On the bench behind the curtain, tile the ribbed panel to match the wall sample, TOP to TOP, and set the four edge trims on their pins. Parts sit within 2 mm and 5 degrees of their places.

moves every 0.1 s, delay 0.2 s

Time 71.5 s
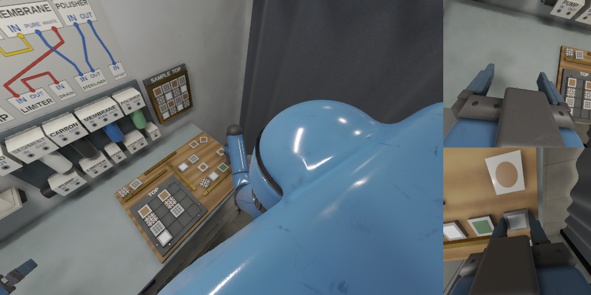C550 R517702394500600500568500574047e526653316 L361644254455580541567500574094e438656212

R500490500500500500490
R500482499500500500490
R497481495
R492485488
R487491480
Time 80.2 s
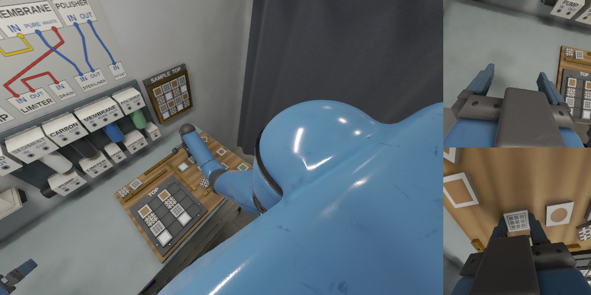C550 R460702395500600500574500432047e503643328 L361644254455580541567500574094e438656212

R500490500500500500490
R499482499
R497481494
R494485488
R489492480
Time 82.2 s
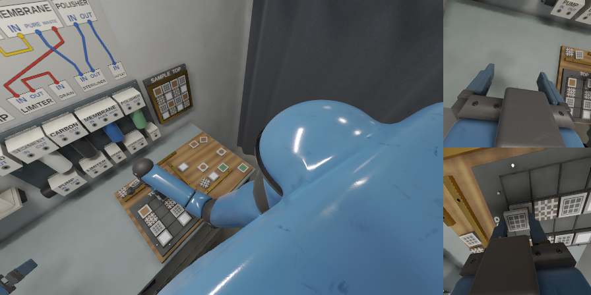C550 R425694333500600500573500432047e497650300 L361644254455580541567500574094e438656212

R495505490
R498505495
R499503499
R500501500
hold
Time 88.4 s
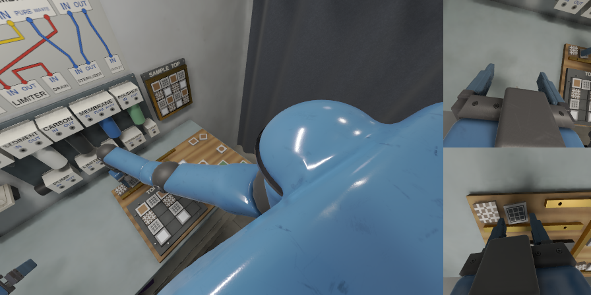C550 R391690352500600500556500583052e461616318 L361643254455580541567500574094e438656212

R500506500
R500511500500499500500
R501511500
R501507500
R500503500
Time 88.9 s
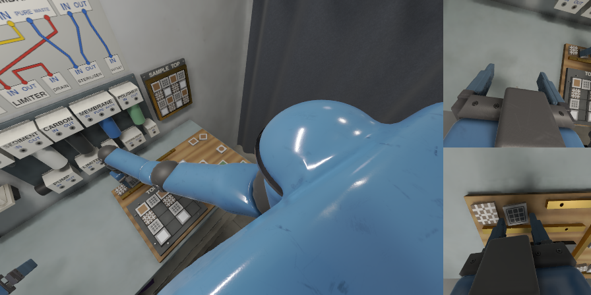C550 R391693352500600500555500584052e460614318 L361644254455580541567500574094e438656212

hold
hold
R500500500500500500460
R501500500500500500460
R501499500500500500460
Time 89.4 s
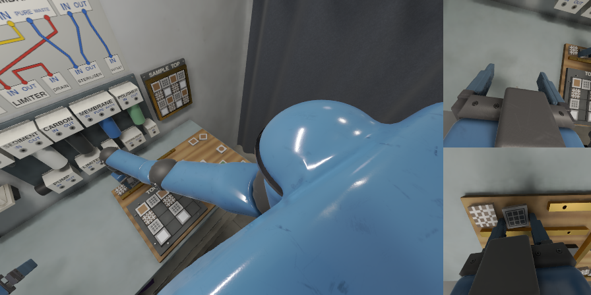C550 R391695352500600500555500584052e460613319 L361644254455580541567500574094e438656212

hold
hold
R500500500500500500490
R500499500500500500490
R499490500500500500490
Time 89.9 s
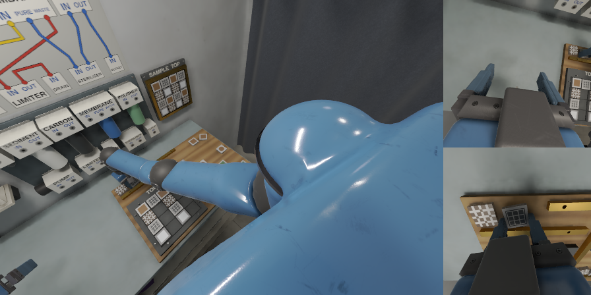C550 R391695352500600500555500584047e460614319 L361643254455580541567500574094e438656212

R500482500
R506481498500501500500
R513485497500502500500
R522492497500503500500
R530498496500503500500
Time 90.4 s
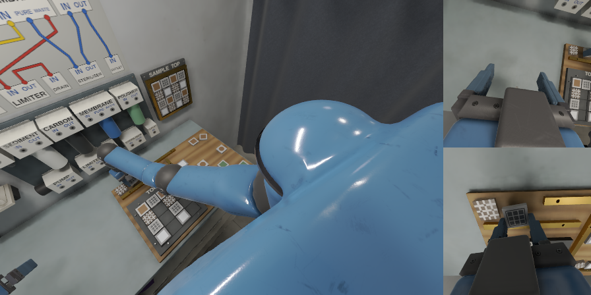C550 R394686352500600500556500583047e465622317 L361644254455580541567500574094e438656212

R538501494500503500500
R543500494499504500500
R545500493499504499500
R545501493500504499500
R545501493500504499500
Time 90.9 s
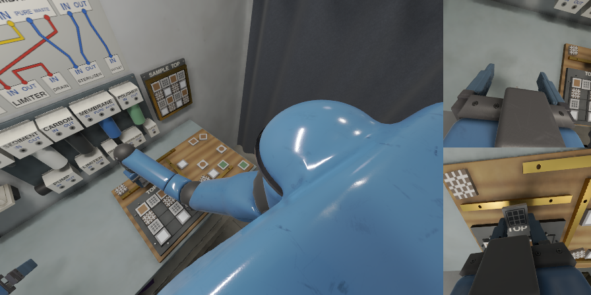C550 R416686348499600500562500579047e483641311 L361643254455580541567500574094e438656212

R544501493500503499500
R540501494500503499500
R535502495500504499500
R527503497
R518505498499502500500
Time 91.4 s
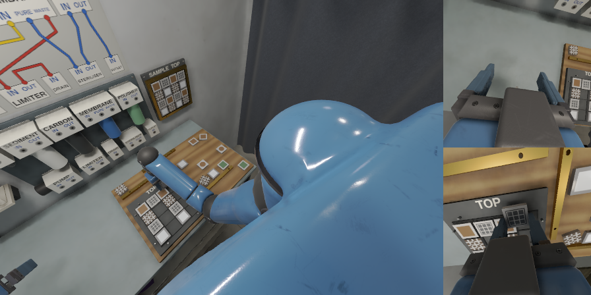C550 R438687345500600500567500574047e500651304 L361643254455580541567500574094e438656212

R510506498
R505506499
hold
R501501500
hold
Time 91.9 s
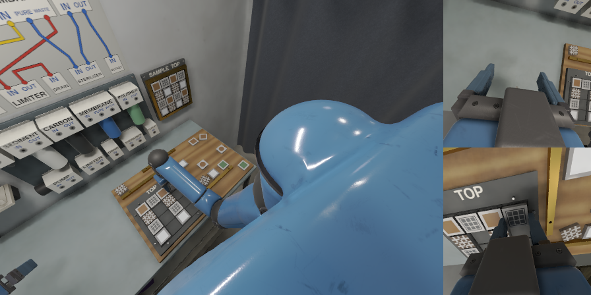C550 R442689345500600499568501573047e505653302 L361644254455580541567500574094e438656212

hold
R500499500
hold
hold
R500500500
R500501500500500500510
R500501500500500500509
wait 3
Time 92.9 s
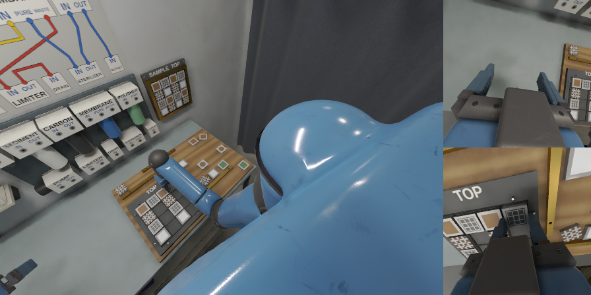C550 R442690345500600499568500573047e505653302 L361643254455580541567500574094e438656212

hold
R500499500
R500495500
R500492501
R501493506
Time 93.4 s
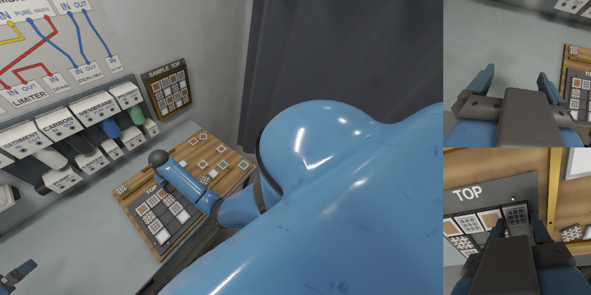C550 R442689345500600499568500573056e505653302 L361643254455580541567500574094e438656212

R503495513
R505498523
R507499532
R508499541
R509498547
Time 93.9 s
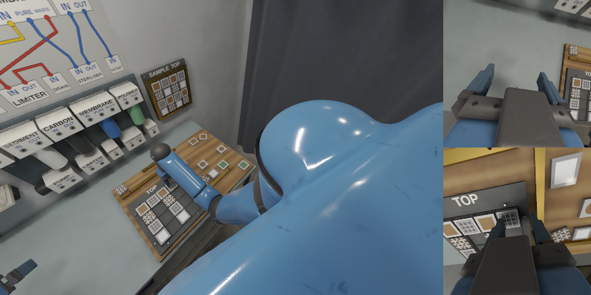C550 R444687355500600499568501573056e503651307 L361643254455580541567500574094e438656212

R510497549
R510497550
R510497550
R510496549
R510496549
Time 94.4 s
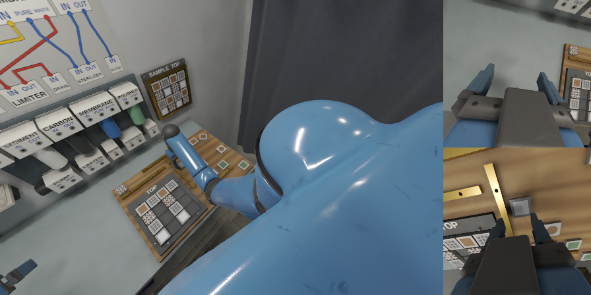C550 R449686382500600499568501573056e499644323 L361643254455580541567500574094e438656212

R510497549
R509497549
R509496549
R508496545
R507497538
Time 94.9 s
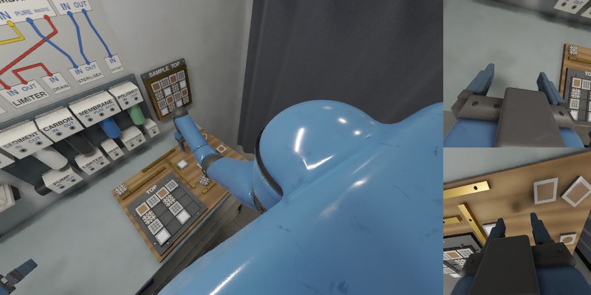C550 R454684409500600499568501573056e496629342 L361643254455580541567500574094e438656212

R505498528
R504498519
R502498512
R501498506501500500500
R500499502
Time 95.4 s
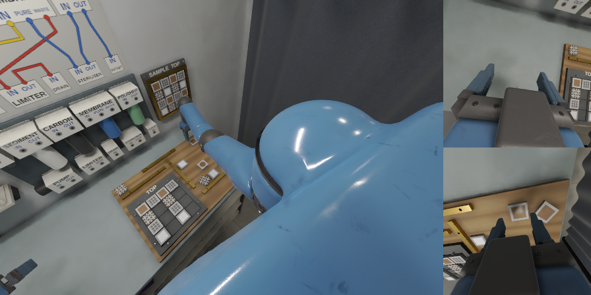C550 R457683424500600499568501573056e494613354 L361643254455580541567500574094e438656212

hold
hold
hold
R500502500 L500502500
R500508500e500509499 L500508500e500509500
R500515499e500518499 L500515500e499516500
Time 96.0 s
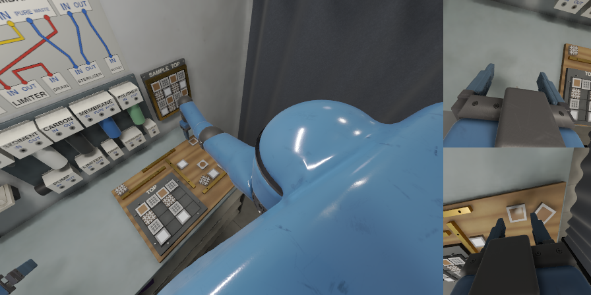C550 R457684424500600500568500573056e494612355 L361644254455580541567500574094e438656212

R500517499e500520499 L500517500e499518501
R499512501e500513500 L500512500e499513500
R500505500
hold
hold
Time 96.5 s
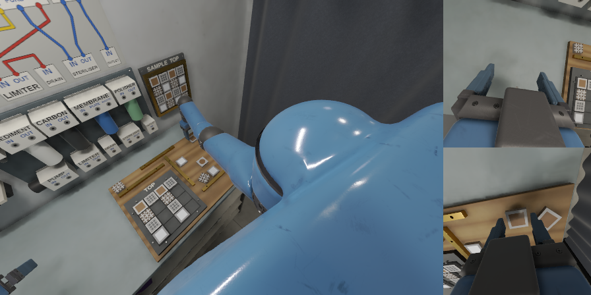C550 R457683424500600500568500573056e494613354 L361643254455580541567500574094e438656212

hold
L500500500
R500502500
R500507500
R500510499
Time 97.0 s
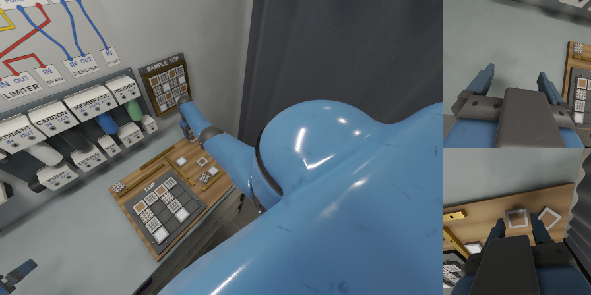C550 R457684424500600500568500573056e494613354 L361643254455580541567500574094e438656212

R500509499
R500506499
R500503500
hold
hold
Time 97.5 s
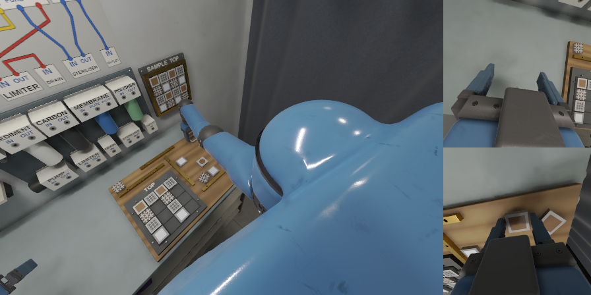C550 R457688424500600500568500573056e493611355 L361643254455580541567500574094e438656212

R500499500500500500460
R500500500500500500460
R500500500500500500460
hold
R501499499500500500490
R501499499500500500490
